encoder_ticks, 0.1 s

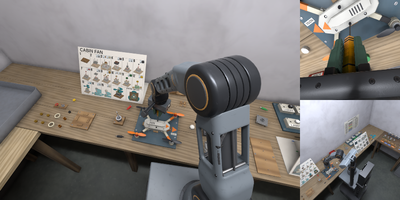R joints -28 27 115 0 39 -128, 425 191 128, 0 0 -100, 41 91 0, 17. Torso joints 527. Base. Head 8 52. Camera 14 177 748, 61 9 -79, 14 -99 0
1733,2350,3351,2047,2491,590,17,527,0,0,2048,2140,2640

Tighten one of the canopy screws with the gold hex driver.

1733,2355,3352,2048,2485,458,0,527,0,0,2048,2140,2640
